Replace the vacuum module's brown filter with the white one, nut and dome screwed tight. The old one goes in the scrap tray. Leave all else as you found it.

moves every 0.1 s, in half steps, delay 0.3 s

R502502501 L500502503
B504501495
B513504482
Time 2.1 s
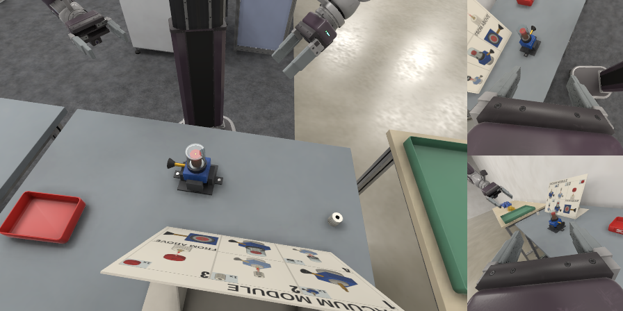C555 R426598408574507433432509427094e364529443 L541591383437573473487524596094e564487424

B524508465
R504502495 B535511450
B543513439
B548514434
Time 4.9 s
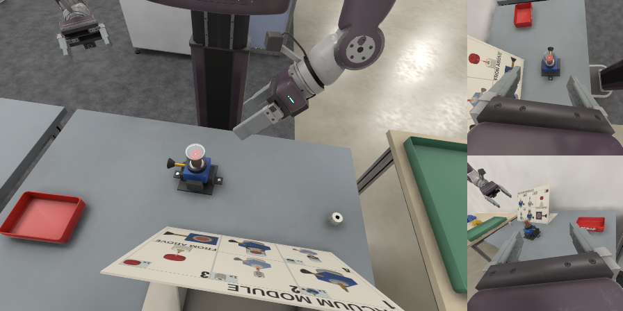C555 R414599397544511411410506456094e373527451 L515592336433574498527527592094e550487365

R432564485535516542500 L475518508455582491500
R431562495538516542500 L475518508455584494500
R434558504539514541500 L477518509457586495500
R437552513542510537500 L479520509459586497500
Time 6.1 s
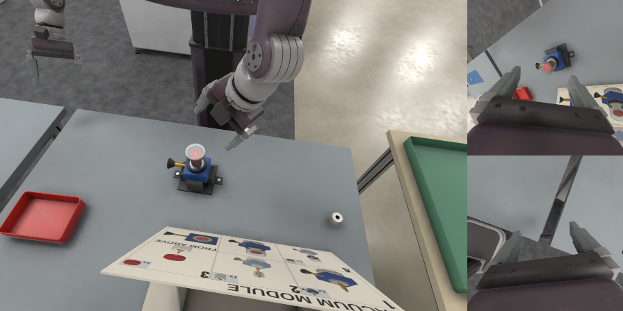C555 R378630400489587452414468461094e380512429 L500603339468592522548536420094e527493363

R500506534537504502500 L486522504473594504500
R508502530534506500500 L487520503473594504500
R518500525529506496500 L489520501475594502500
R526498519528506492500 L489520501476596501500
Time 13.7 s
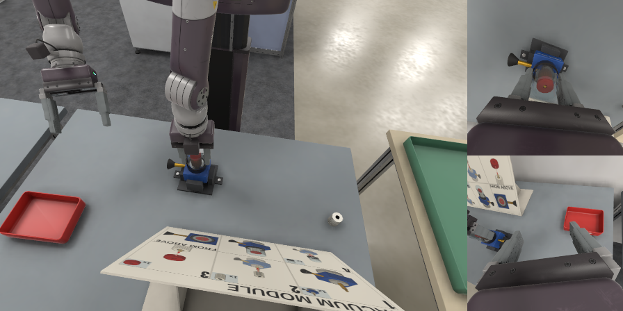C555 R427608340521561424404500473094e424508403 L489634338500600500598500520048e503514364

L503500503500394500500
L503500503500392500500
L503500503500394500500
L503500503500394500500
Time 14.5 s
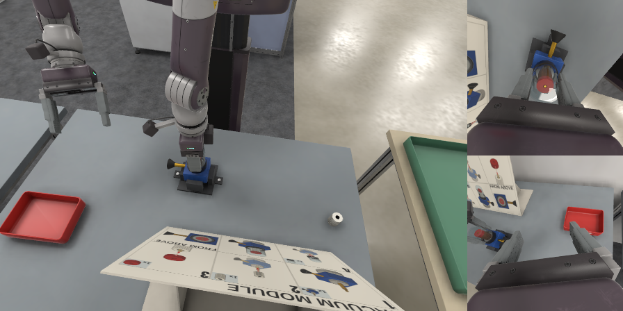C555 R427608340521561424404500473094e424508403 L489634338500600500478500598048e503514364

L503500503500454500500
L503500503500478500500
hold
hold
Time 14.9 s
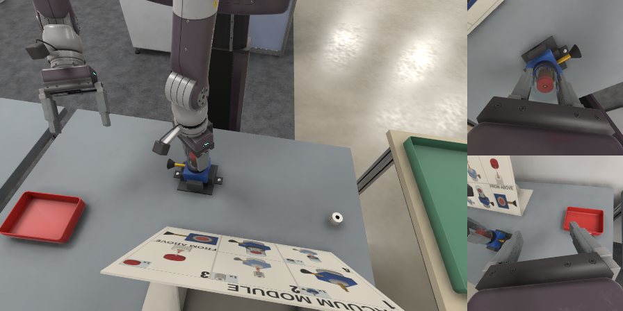C555 R427608340521561424404500473094e424508403 L489634338500600500429500571048e503514364

L503500503500500500510
hold
hold
hold
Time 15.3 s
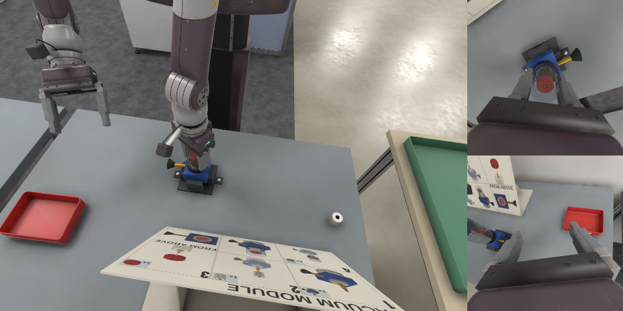C555 R427608340521561424404500473094e424508403 L489634338500600500427500568050e503514364

L500502500500508500500
L500502500500548500500
L502502501500588500500
L502500501500608500500
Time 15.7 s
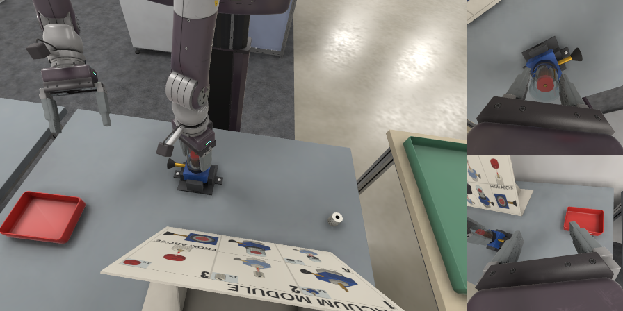C555 R427608340521561424404500473094e424508403 L489634338500600500431500572058e503514364

L502500501499610502500
L502502501500612503500
L503502503500612500500
L502502501500612500500
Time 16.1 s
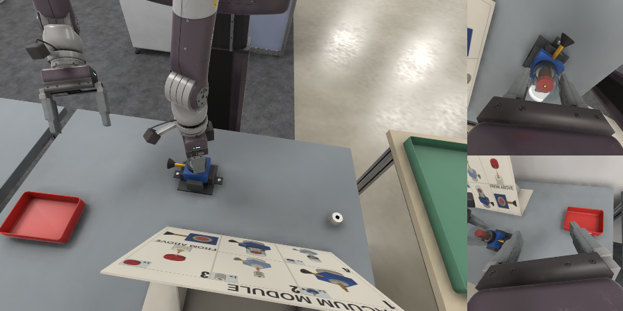C555 R427608340521561424404500473094e424508403 L489634338500600500492500600058e503514365

L502502501500610500500
L503502503500610500500
L502502501500610500500
L502502501500612500500
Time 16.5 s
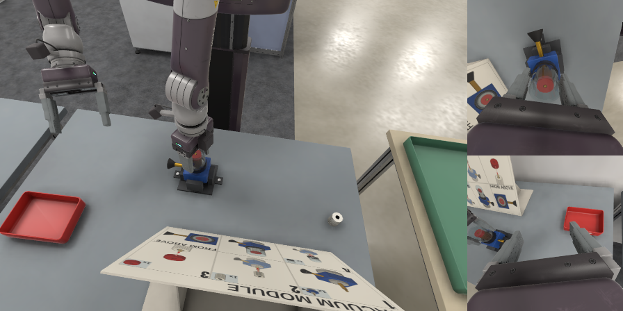C555 R427608340521561424404500473094e424508403 L489634338500600500575500566058e503515365

L502502501500612500500
L502500501500610500500
L502500501500612500500
L502502501500612500500
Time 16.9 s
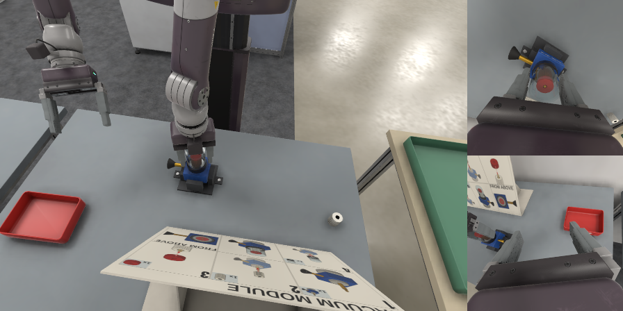C555 R427608340521561424404500473094e424508403 L489634338500600500600500500058e503515365

L502502501500612500500
L503502503500610500500
L502500501500610500500
L502500501500612500500
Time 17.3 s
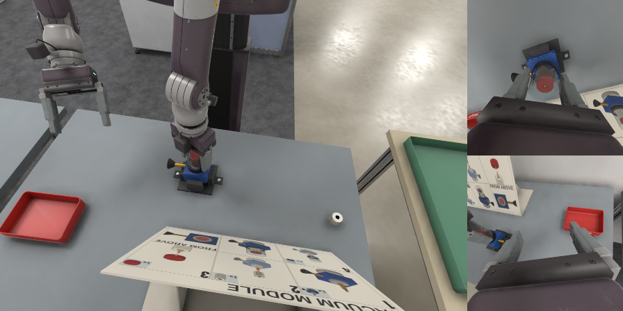C555 R427608340521561424404500473094e424508403 L489634338500600500567500426058e503515365

L502502501500612500500
L502502501500612500500
L502502501500610500500
L502502501499610502500
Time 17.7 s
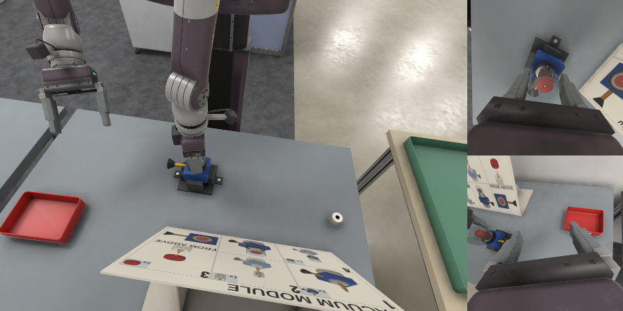C555 R427608340521561424404500473094e424508403 L489634338500600500491500400058e503515365

L502502501499610502500
L502500501500612500500
L502500501500606500500
L502502501500578500500
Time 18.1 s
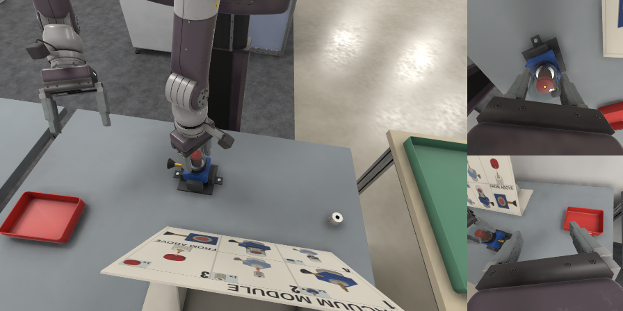C555 R427608340521561424404500473094e424508403 L489634338500600500421500439058e504515365

L503502503500548500500
L503500503500522500500
L502500501
hold
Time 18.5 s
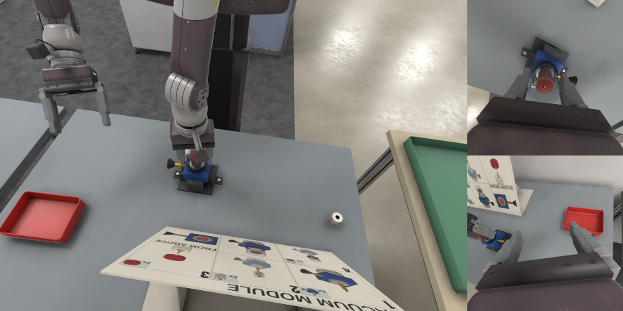C555 R427608340521561424404500473094e424508403 L489634338500600500400500494058e503515365

L502502501499500502460
L502502501499500502460
L503502503500500500460
L502502501500500500490
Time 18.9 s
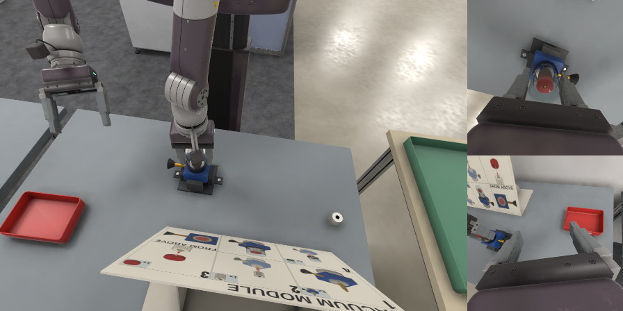C555 R427608340521561424404500473094e424508403 L489634338500600500400500497048e503515365

L503502503500492500490
L503502503500454500490
L503502503500412500500
L502502501500392500500
L502502501500388500500
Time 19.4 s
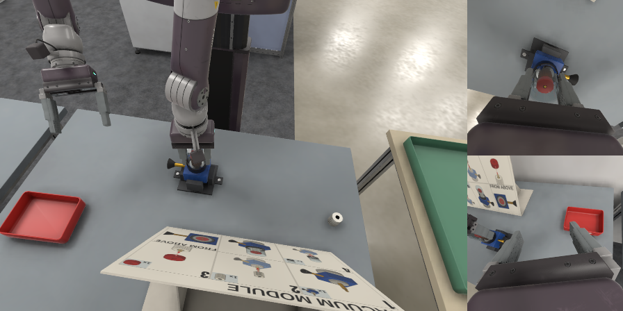C555 R427608340521561424404500473094e424508403 L489634338500600500403500474048e504515365

L502502501500388500500
L502502501500390500500
L502502501500390500500
L502502501500388500500
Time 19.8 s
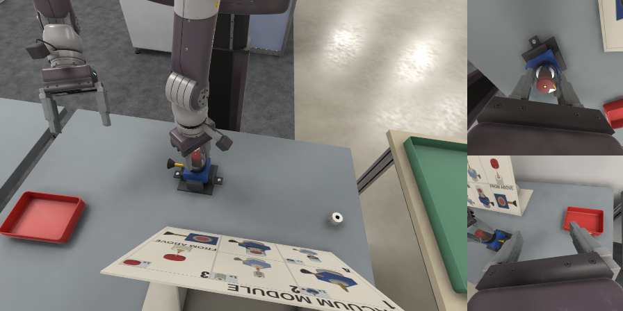C555 R427608340521561424404500473094e424508403 L489634338500600500445500417048e504515365

L502502501500388500500
L502502501500388500500
L502502501500390500500
L502502501500390500500
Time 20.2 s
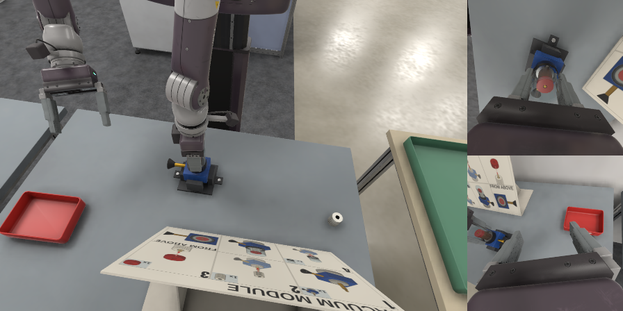C555 R427608340521561424404500473094e424508403 L489634338500600500534500406048e504515365

L502502501500388500500
L502502501500388500500
L502502501500388500500
L502502501500388500500
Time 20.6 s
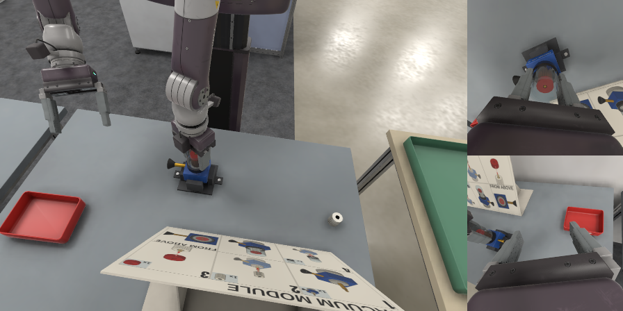C555 R427608340521561424404500473094e424508403 L489634338500600500592500461048e504515365

L502502501500388500500
L502502501500390500500
L502502501500390500500
L502502501500390500500
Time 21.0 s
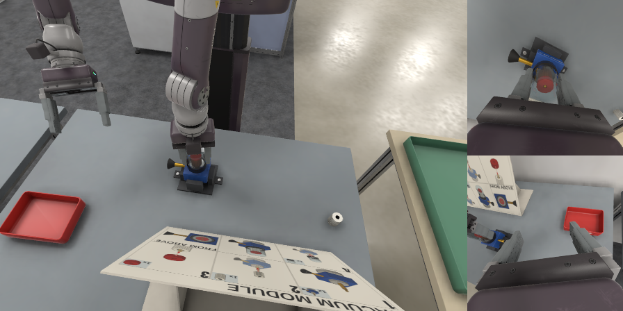C555 R427608340521561424404500473094e424508403 L489634338500600500595500532048e504515365

L502502501500388500500
L502502501500388500500
L503502503500388500500
L503502503500388500500
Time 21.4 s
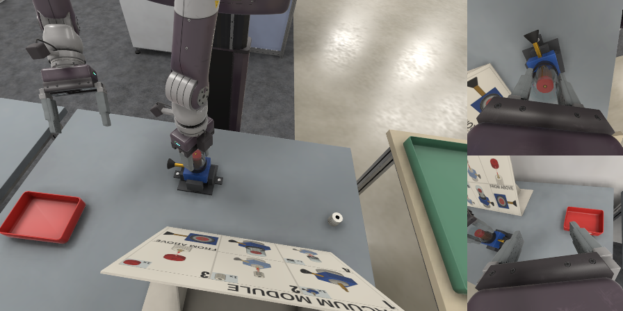C555 R427608340521561424404500473094e424508403 L489634338500600500541500591048e504515366

L503502503500388500500
L503502503500394500500
L503502503500422500500
L503502503500452500500
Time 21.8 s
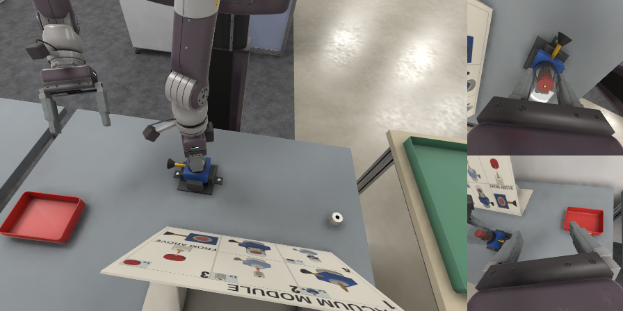C555 R427608340521561424404500473094e424508403 L489634338500600500460500592048e504515366

L503502503500478500500
hold
hold
L503502503500500500510
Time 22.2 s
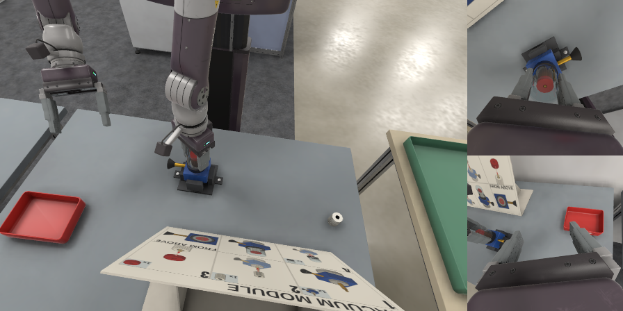C555 R427608340521561424404500473094e424508403 L489634338500600500427500568048e504515366

hold
hold
L503502500
L501502498500508500500
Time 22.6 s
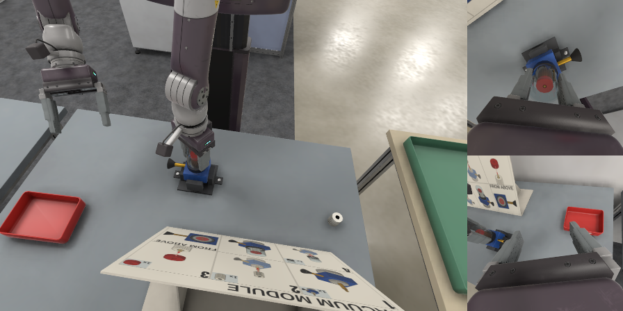C555 R427608340521561424404500473094e424508403 L489634338500600500427500568058e504515366

L502500501500546500500
L502500501500586500500
L502500501500608500500
L502502501500612500500
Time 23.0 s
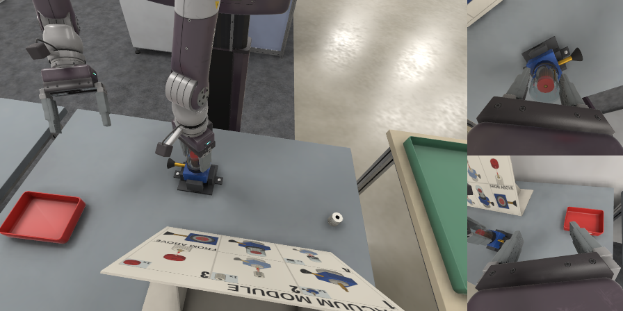C555 R427608340521561424404500473094e424508403 L489634338500600500444500583058e504515366

L502502501502612501500
L502502501502612501500
L502502501500610500500
L502502501500610500500
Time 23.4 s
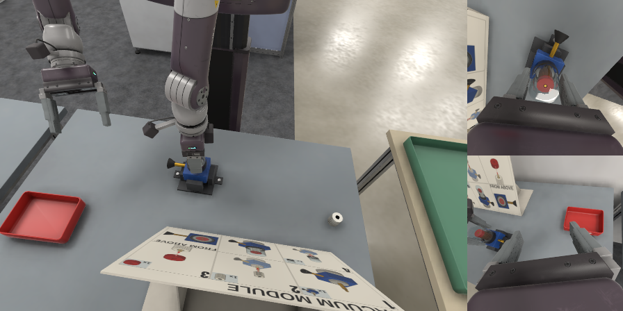C555 R427608340521561424404500473094e424508403 L489634338500600500523500597058e504515366

L500502503500612500500
L502502501502612501500
L502500501502612501500
L503500503500612500500
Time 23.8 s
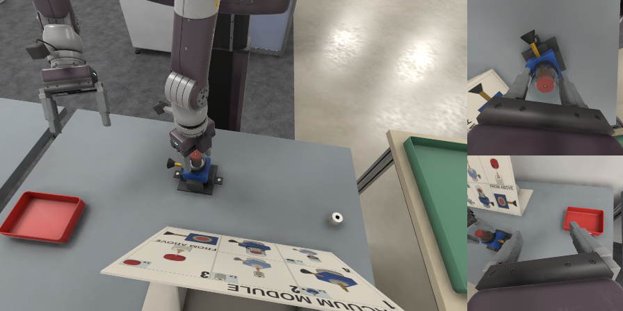C555 R427608340521561424404500473094e424508403 L489634338500600500587500549058e504515366

L503502503500612500500
L502502501500610500500
L502502501500610500500
L502502501500612500500
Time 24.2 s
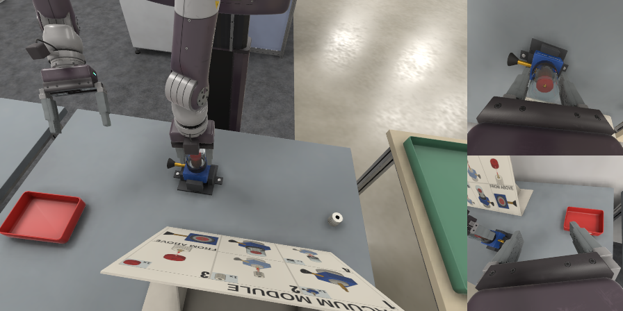C555 R427608340521561424404500473094e424508403 L489634338500600500598500479058e504515366

L502502501500612500500
L502500501500610500500
L502500501500610500500
L503502503500612500500
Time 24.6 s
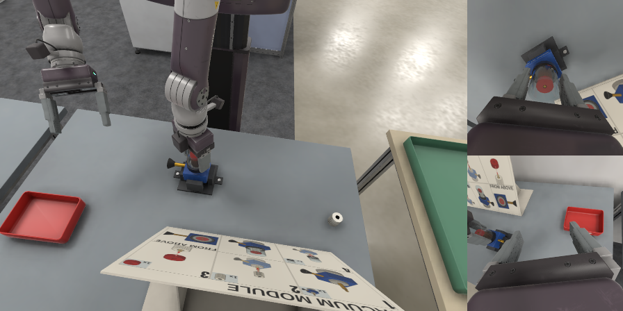C555 R427608340521561424404500473094e424508403 L489634338500600500551500414058e504516366

L502502501500612500500
L502502501500610500500
L502502501502612501500
L503502503502612501500
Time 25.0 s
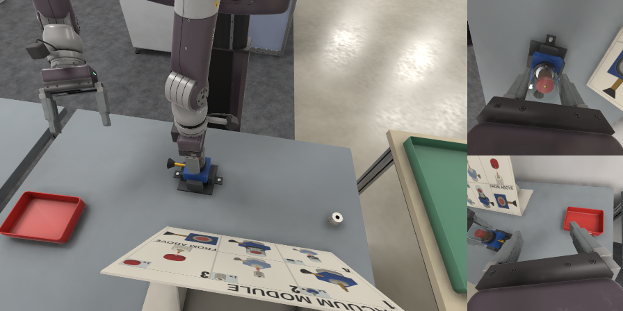C555 R427608340521561424404500473094e424508403 L489634338501600500462500408058e504516366

L502502501499612502500
L502500501499606502500
L502500501500578500500
L502502501500546500500
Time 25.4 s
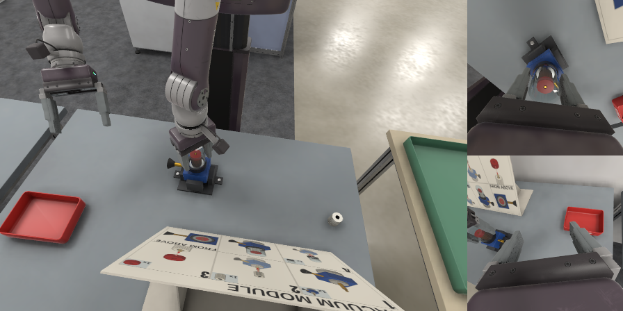C555 R427608340521561424404500473094e424508403 L489634338500600500410500457058e504516366

L502502501500522500500
hold
hold
L502502501499498502460
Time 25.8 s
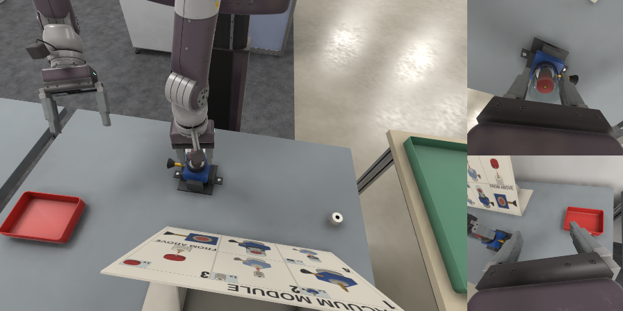C555 R427608340521561424404500473094e424508403 L489634338500600500400500497058e504516366

L502502501499500502460
L503502503500500500460
L503502503500500500490
L503502503500492500490
